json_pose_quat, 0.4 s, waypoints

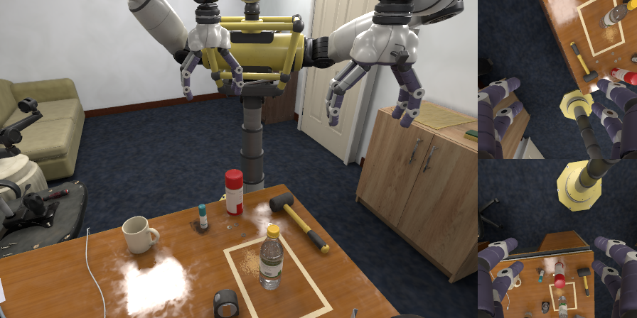R 487 -106 384, -1 0 -100, -40 92 0, 167, tips 29 -99 234, 29 93 235, -29 93 235, -29 -93 235. L 735 407 408, 0 0 -100, 8 -100 0, 167, tips 29 99 235, 29 -94 235, -29 -94 235, -29 94 235. Camera 1514 160 721, -84 -14 -53, -15 99 -1
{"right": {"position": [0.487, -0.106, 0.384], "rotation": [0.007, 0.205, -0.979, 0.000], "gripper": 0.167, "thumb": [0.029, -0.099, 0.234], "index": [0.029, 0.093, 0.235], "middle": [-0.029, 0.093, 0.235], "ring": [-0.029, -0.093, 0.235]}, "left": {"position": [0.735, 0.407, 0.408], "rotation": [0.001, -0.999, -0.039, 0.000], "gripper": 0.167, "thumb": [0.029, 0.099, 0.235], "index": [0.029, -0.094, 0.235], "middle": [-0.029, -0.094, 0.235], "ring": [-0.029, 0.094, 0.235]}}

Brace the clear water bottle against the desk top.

{"right": {"position": [0.541, -0.069, 0.371], "rotation": [0.013, 0.430, -0.903, 0.008], "gripper": 0.136, "thumb": [0.029, -0.085, 0.234], "index": [0.029, 0.074, 0.234], "middle": [-0.029, 0.074, 0.234], "ring": [-0.029, -0.074, 0.234]}, "left": {"rotation": [0.000, -0.999, -0.039, 0.000], "gripper": 0.139, "thumb": [0.029, 0.086, 0.235], "index": [0.029, -0.076, 0.235], "middle": [-0.029, -0.076, 0.235], "ring": [-0.029, 0.076, 0.235]}}
